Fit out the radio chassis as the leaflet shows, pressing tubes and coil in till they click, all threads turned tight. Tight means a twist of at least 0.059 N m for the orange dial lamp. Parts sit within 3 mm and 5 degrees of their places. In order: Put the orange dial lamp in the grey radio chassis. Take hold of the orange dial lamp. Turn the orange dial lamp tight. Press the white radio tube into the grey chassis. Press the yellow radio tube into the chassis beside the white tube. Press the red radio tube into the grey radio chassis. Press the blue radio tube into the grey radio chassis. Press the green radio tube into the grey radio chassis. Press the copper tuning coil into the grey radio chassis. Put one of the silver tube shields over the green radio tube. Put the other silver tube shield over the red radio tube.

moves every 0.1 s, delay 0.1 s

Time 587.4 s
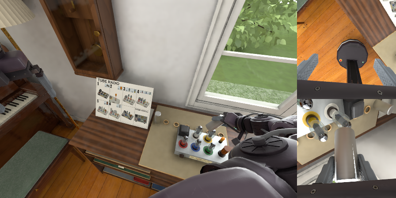C546 R587640337478575563412457520042e612519262 L416567305500600500588500548110e412494228 E471546

R495505475508484479500
R495511474508484478500
R496514477507486480500
R497513482505489485500
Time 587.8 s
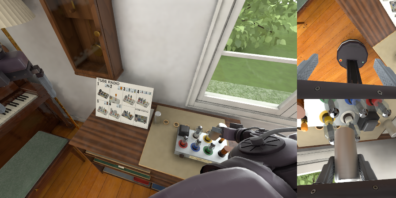C546 R586644326487573567401487494042e613523266 L416568305500600500588500548110e412494228 E471546

R498509488502493491500
R499504494501497496500
hold
hold
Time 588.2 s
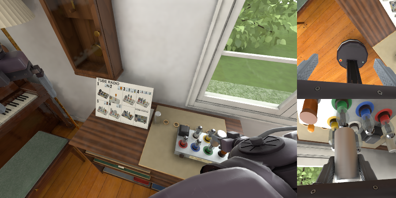C546 R585647323489572569401499485042e614526268 L416568305500600500588500548110e412494228 E471546

hold
hold
R500500499
hold
hold
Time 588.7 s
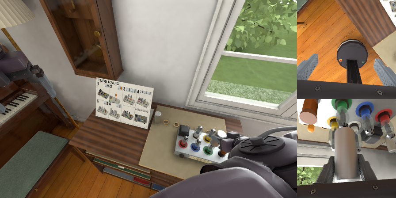C546 R585648323489572569401499485042e614526269 L416568305500600500588500548110e412494228 E471546

hold
R499505499
R500511499
R501518499
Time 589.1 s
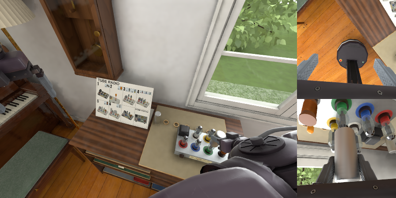C546 R585651323489572569401499485042e615529271 L416568305500600500588500548110e412494228 E471546

R500524499
R500528499
R500528498
R499525498e496528527
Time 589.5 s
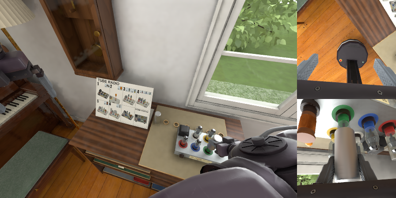C546 R585663323489572569401499485042e616541279 L416568305500600500588500548110e412494228 E471546

R499522498e495524524
R499517497e496521515
R499511499
R500508498
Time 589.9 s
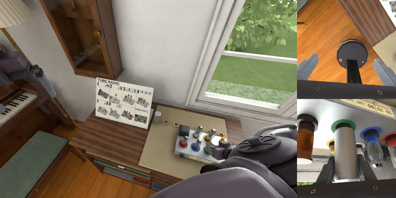C546 R585669323489571569401499485042e615550287 L416567305500600500588500548110e412494228 E471546

R501509498
R501511498499500500500
R501512497
R501510498
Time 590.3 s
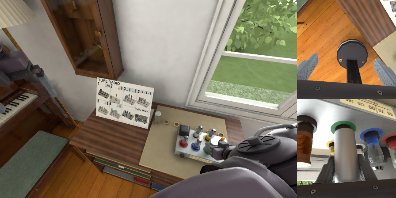C545 R586671324490570571401501486042e615552289 L416568306500600500588500548110e413494229 E471546

hold
hold
hold
hold
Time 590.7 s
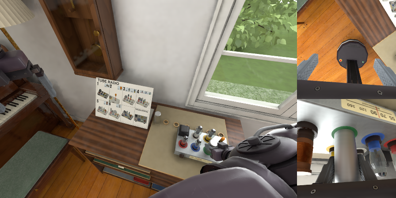C546 R585673323489572569401499485042e614553288 L416567305500600500588500548110e412494227 E471546

hold
R499498498
R500498498
hold
